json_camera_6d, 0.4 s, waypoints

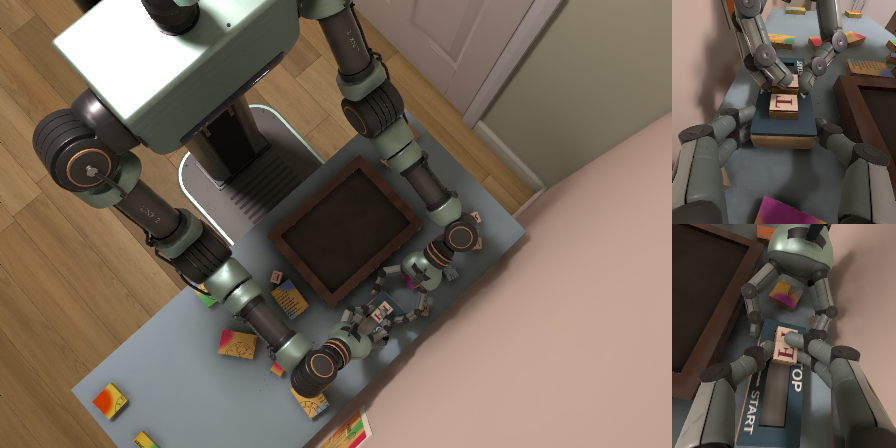R 89 196 1283, 56 -36 75, 79 50 -35, 15, tips 0 -18 145, 12 9 144, -12 19 147. L 117 178 1323, -61 69 38, -71 -69 13, 59, tips 0 39 146, 12 -37 146, -12 -39 146. Base. Camera 1361, 0 -17 -99
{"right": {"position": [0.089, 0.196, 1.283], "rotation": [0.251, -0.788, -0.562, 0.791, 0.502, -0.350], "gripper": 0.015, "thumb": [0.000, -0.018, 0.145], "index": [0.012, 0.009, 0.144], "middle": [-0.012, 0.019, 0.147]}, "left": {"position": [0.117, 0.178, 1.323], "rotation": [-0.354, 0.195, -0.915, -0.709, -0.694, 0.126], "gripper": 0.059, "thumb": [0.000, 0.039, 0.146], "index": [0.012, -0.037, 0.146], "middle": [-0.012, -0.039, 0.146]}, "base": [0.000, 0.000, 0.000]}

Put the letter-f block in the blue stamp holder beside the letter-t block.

{"right": {"position": [0.090, 0.196, 1.288], "rotation": [0.252, -0.788, -0.561, 0.791, 0.502, -0.351], "gripper": 0.000, "thumb": [0.000, -0.010, 0.142], "index": [0.012, 0.009, 0.144], "middle": [-0.012, 0.006, 0.143]}, "left": {"position": [0.117, 0.178, 1.323], "rotation": [-0.352, 0.198, -0.915, -0.708, -0.695, 0.122], "gripper": 0.044, "thumb": [0.000, 0.013, 0.139], "index": [0.012, -0.018, 0.143], "middle": [-0.012, -0.018, 0.142]}, "base": [0.000, 0.000, 0.000]}
